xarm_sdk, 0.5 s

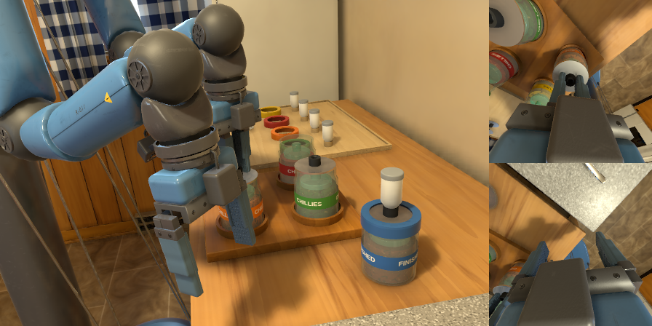R 370 -430 125, 11 -8 -99, -60 -80 0, 94. L 396 -194 135, 0 0 -100, -79 -61 0, 21. Base. Camera 416 -826 410, -1 92 -39, 99 -4 -10
right.set_servo_cartesian([370.1, -430.4, 125.0, -180.0, -8.1, -36.8])
right.set_gripper_position(850)
left.set_servo_cartesian([395.6, -194.0, 135.0, -179.9, -0.3, -52.2])
left.set_gripper_position(190)
base.move(0.0, 0.0, 0.0)

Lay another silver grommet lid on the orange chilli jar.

right.set_servo_cartesian([370.4, -430.4, 124.9, -180.0, -8.1, -36.8])
left.set_servo_cartesian([395.4, -192.9, 135.3, -180.0, -0.2, -52.2])
left.set_gripper_position(298)
base.move(0.0, 0.1, 0.0)
